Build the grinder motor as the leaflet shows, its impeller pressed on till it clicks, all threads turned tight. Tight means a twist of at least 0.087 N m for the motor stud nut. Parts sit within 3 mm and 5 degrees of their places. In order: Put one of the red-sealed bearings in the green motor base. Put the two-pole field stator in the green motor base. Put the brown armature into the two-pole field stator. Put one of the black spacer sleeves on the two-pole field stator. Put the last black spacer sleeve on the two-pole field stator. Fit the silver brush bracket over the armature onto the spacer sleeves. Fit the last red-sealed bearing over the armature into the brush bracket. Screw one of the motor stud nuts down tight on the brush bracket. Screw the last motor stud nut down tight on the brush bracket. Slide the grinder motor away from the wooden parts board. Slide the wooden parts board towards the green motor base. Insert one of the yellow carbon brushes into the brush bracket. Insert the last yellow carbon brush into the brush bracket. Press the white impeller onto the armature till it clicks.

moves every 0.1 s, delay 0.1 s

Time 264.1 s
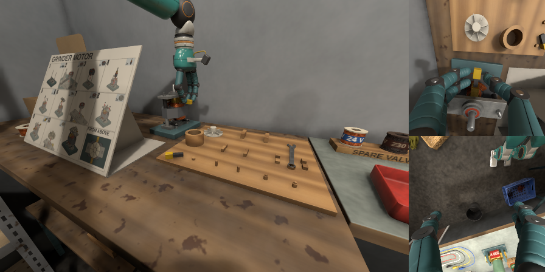C523 R602501199500600500429500571126t500425646i512574647m488574647e593444125 L490518379501600502456502410022t500520645i512481647m488481647e434442332 E544523

L513500495
L516500493
L514502495
L511502501
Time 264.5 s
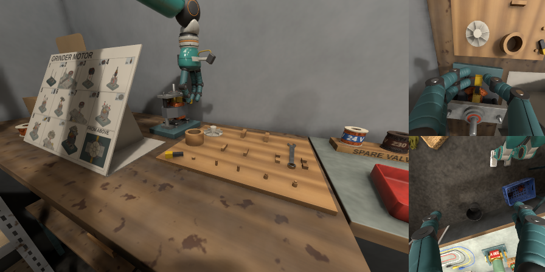C523 R602501199500600500429500571126t500425646i512574647m488574647e593443125 L496518378501600502455502411022t500520645i512481647m488481647e437441332 E544523

L507501508
L502500509
L498500507
L496500504
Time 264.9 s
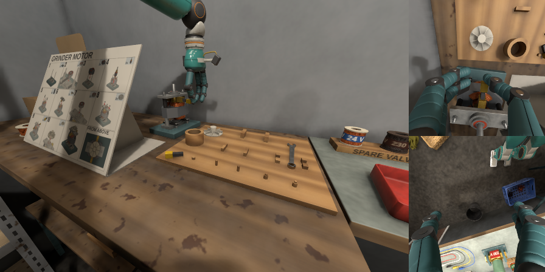C523 R602501199500600500429500571126t500425646i512574647m488574647e593443125 L498519380501600502456502410022t500520645i512481647m488481647e440442333 E544523

L494500503
L494500503
L494500503
L494500503
